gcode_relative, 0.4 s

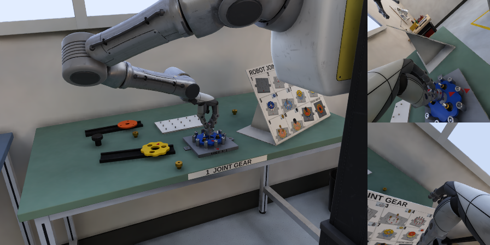R 559 -358 354, 0 0 -100, 100 0 0, 104, tips 9 -10 133, 25 112 135, 7 113 135, -11 113 131. L 498 124 85, 13 -9 -99, -21 97 -12, 4, tips 17 -42 134, 27 -62 135, 7 -62 135, -11 -46 60. Base. Camera -458 552 514, 88 -30 -37, -35 -94 -5

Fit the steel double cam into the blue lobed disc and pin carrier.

T1 G91 G1 X0.1 Y0.0 Z0.0
T2 G91 G1 X-0.6 Y0.4 Z-0.6 A0.0 B0.0 C0.0 S0.0
